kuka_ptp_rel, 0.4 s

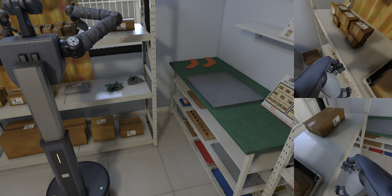R joints 126 56 -95 128 82 -99 164, 484 -222 608, 58 39 -72, 21 -92 -33, 50, tips 15 14 125, 21 79 126, 4 79 125, -13 80 121, -28 81 110. L joints 123 59 -91 128 80 -100 160, 487 235 608, 57 -41 -71, -23 -91 34, 50, tips 15 -14 124, 21 -79 125, 4 -79 126, -13 -80 122, -28 -82 110. Torso joints 924. Base. Camera -1161 -419 940, 84 -16 -52, -21 -98 -4

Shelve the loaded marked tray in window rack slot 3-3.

R: PTP_REL {A1 1.19, A2 1.84, A3 0.86, A4 4.22, A5 0.21, A6 -0.82, A7 1.85}
R: GRIP(49.8)
L: PTP_REL {A1 1.04, A2 1.53, A3 1.03, A4 4.38, A5 -0.06, A6 -1.09, A7 2.66}
L: GRIP(49.3)
SET_torso({t1 -1.3})
